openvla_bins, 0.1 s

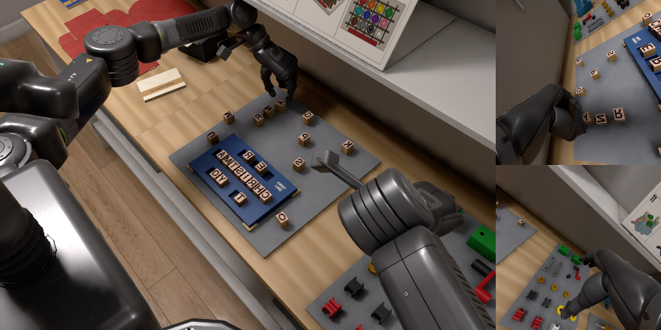R 228 99 627, 11 60 79, 77 -55 32, 96, tips 15 -12 123, 21 106 124, 4 106 125, -13 107 122, -28 104 102. L 81 -177 1096, 11 60 79, -86 -34 38, 14, tips 15 -26 124, 16 -68 126, 6 -43 74, -10 -40 66, -21 -39 59. Base. Camera 1612, -11 -60 -79

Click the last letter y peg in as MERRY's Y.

128 128 128 128 128 128 255 128 128 128 128 128 128 128 128 128 128 128 128 128 128 128 128 130 130 128 128 128 37 128 128 128 128 128 128 128 128 128 128 128 128 128 128 128 128 128 128
